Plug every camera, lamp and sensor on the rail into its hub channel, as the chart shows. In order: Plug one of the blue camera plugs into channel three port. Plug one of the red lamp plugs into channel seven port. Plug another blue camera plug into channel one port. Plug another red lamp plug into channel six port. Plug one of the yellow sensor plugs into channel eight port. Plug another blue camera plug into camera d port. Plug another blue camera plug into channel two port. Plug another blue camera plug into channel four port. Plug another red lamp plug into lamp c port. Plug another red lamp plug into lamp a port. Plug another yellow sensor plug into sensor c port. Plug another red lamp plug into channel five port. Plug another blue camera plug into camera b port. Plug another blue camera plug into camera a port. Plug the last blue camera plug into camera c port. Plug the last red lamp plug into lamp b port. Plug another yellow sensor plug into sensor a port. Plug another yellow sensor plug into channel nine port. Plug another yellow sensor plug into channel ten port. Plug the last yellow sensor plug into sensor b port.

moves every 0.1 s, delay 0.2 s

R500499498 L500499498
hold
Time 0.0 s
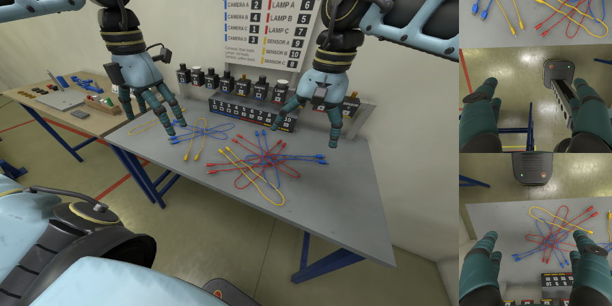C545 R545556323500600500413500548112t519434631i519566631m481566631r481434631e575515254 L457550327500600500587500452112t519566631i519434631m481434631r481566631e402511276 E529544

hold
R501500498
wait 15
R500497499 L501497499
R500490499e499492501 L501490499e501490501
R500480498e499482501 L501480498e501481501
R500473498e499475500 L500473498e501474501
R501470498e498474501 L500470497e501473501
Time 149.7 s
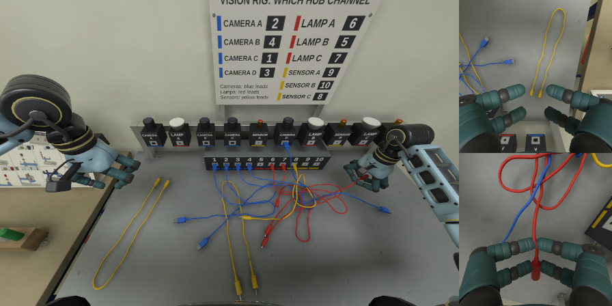C547 R620618325501600500448500585000t519493608i519508607m481512608r481489607e620580251 L429586302500600500400500501025t519521609i519479609m481479609r481521609e375553252 E500547

R513472501500459500500e506476504
R513480501500459500500e503483504
R513491502500459500500e502487503
R512501503500460501500i500485487
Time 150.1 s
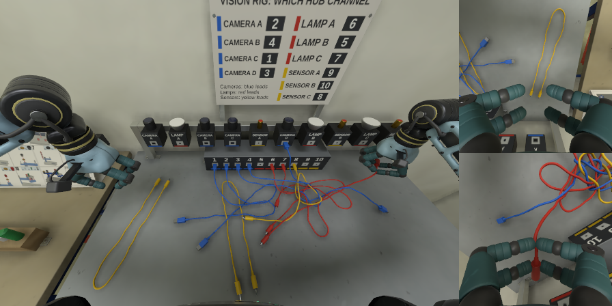C547 R624605326500600500413500549000t519494608i519507607m481512608r481489607e623569252 L429586302500600500400500501025t519521609i519479609m481479609r481521609e375553252 E500547

R510507510500466500500i500485487
R508508516500474500500
R504506518501485499500
R501503516
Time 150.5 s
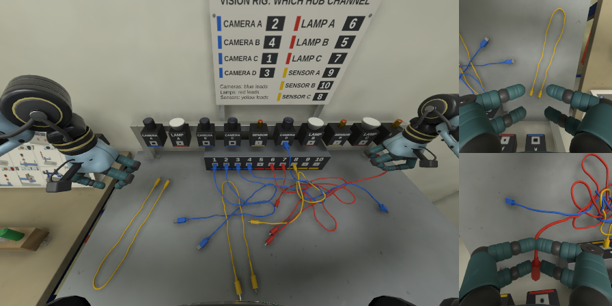C547 R628605329500600499400500505000t519494607i519506606m481512608r481489607e622569256 L429586302500600500400500501025t519521609i519479609m481479609r481521609e375553252 E500547

R499501510501498499500
R499500504
hold
hold
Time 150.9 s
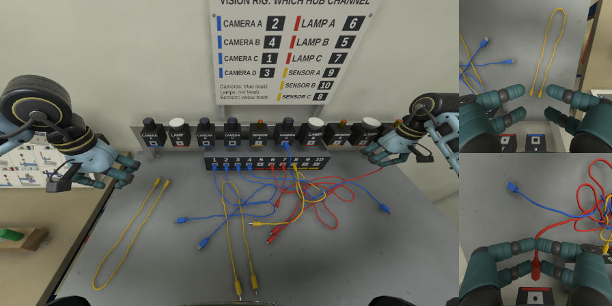C547 R629606334500600500400500496000t519494607i519506606m481512608r481489607e620570260 L429586301500600500400500501025t519521609i519479609m481479609r481521609e375553251 E500547

hold
R500499499
R500497503
R500494510
R500494516
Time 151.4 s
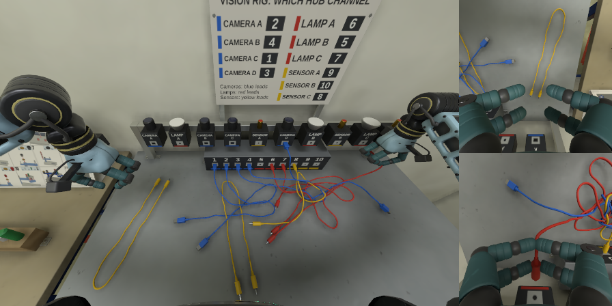C547 R629606334500600500400500496000t519494607i519506606m481512608r481489607e620570260 L429586302500600500400500501025t519521609i519479609m481479609r481521609e375553252 E500547

R499496517
R499498513
R499498509
R500498507
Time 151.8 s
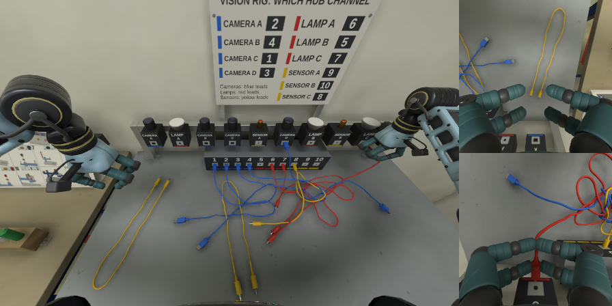C547 R629605340500600500400500496000t519494607i519506606m481512608r481489607e616570267 L429586302500600500400500501025t519521609i519479609m481479609r481521609e375553252 E500547

R500499507
R500499506
R499499504
hold
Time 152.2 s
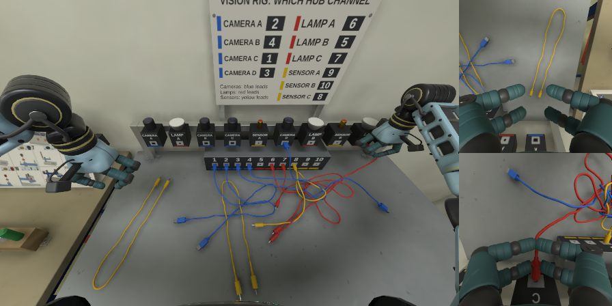C547 R629605343500600500400500496000t519495607i519506606m481512608r481489607e614569270 L429586302500600500400500501025t519521609i519479609m481479609r481521609e375553252 E500547

hold
R500500503
R500501505
R500501507
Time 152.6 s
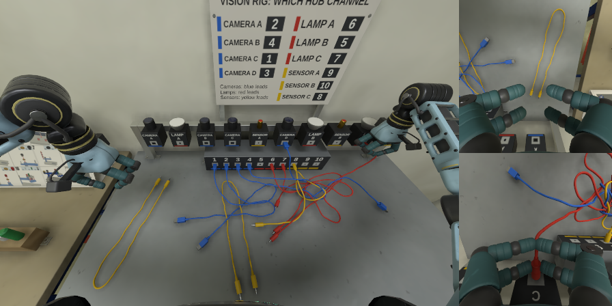C547 R629605344500600500400500496000t519495607i519506606m481512608r481489607e614569271 L429586302500600500400500501025t519521609i519479609m481479609r481521609e375553252 E500547

R499500509
R499500509
hold
hold
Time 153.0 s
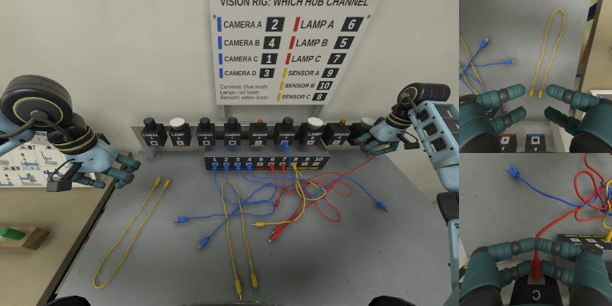C547 R629605346500600500400500496000t519495607i519506606m481512608r481489607e613569274 L429586302500600500400500501025t519521609i519479609m481479609r481521609e375553253 E500547

hold
R500501508
R500501509
hold
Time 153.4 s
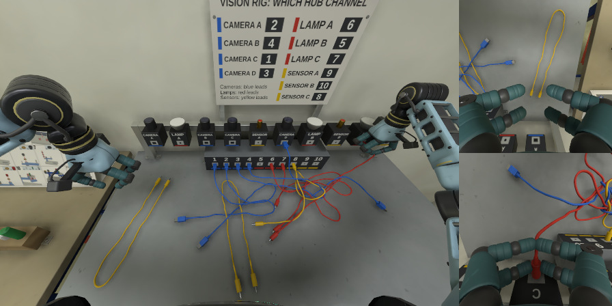C547 R629605346501600501400501496000t519495607i519506606m481512608r481489607e613569275 L429586302500600500400500501025t519521609i519479609m481479609r481521609e375553254 E500547

Rm500482485
hold
hold
R499502505t500508492i500487489m500484487r500515487
R499502501t500500497i500497496m500493494r500506494
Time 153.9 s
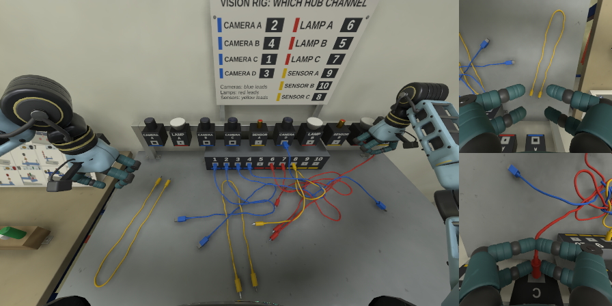C547 R630605347501600501400501496000t519495607i519506606m481512608r481489607e613569275 L429586302500600500400500501025t519521609i519479609m481479609r481521609e375553254 E500547

R499502501t500489501i500510501m500504500r500495500
Rt500486502i500514503m500508502r500491502
Rt500487502i500515503m500509502r500490502
Rt500493501i500509502m500507502
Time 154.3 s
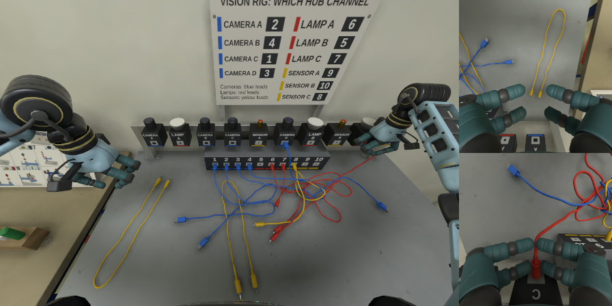C547 R629605345500600501400500496011t519486608i519513607m481515608r481485608e613569272 L429586302500600500400500501025t519521609i519479609m481479609r481521609e375553252 E500547

Rt500498500i500504500m500503500r500497500
Ri500501500
Ri500499500r500501500
hold
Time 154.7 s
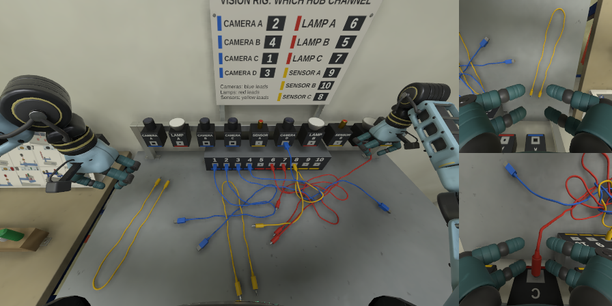C547 R629605345500600500400500496026t519479609i519521609m481521609r481479609e613569272 L429586301500600500400500501025t519521609i519479609m481479609r481521609e375553252 E500547

hold
hold
hold
hold
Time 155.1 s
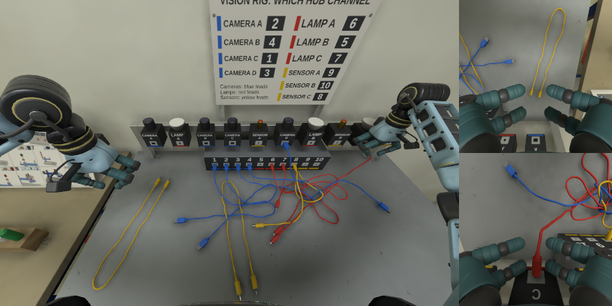C547 R629605345500600500400500496025t519479609i519520609m481521609r481480609e613569272 L429586301500600500400500501025t519521609i519479609m481479609r481521609e375553251 E500547

R498502496500503500500
R496504495500505501500
hold
R498501497
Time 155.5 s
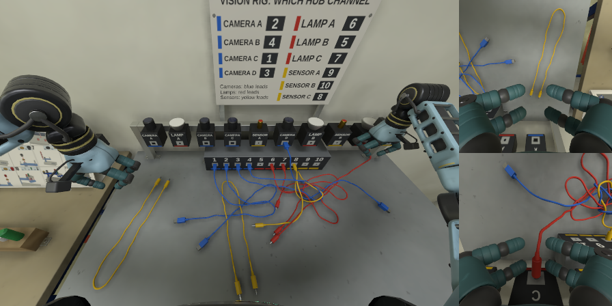C547 R629606344500600500400500499025t519479609i519520609m481521609r481480609e614569271 L429586301500600500400500501025t519521609i519479609m481479609r481521609e375553251 E500547

hold
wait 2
Rt500505500i500495500m500495500r500505500
hold
Rt500505500i500495500m500495500r500505500
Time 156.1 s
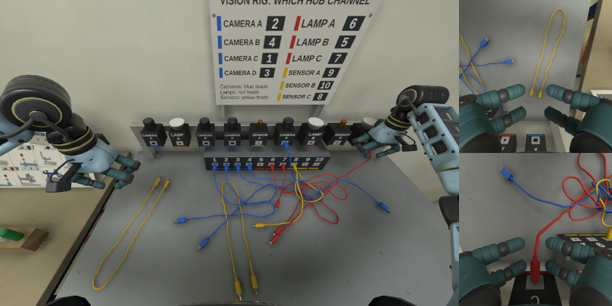C547 R628606344499600500400499500023t519480609i519520609m481520609r481480609e614570271 L429586302500600500400500501025t519521609i519479609m481479609r481521609e375553252 E500547

Rt500505500i500495500m500495500r500505500
Rt500505500i500495500m500495500r500505500
Rt500505500i500495500m500495500r500505500
Rt500505500i500495500m500501500r500499500
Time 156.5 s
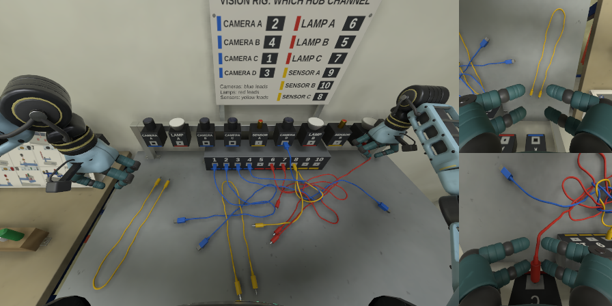C547 R628606344499600500400499500010t519487609i519513609m481514609r481486609e614570271 L429586302500600500400500501025t519521609i519479609m481479609r481521609e375553252 E500547

Rt500505500i500495500m500501499
Rt500505500i500495500m500501499r500499499
Rt500505500i500495500
Rt500505500i500495500
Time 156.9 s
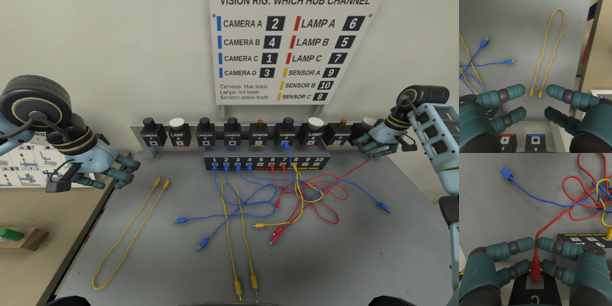C547 R628606344499600500400499500000t519493609i519508609m481515609r481485609e614570271 L429586302500600500400500501025t519521609i519479609m481479609r481521609e375553252 E500547

Rt500505500i500494499
Rt500505499i500493498
Rt500504496i500493495m500496498r500505497
Rt500509491i500486487m500488492r500513491
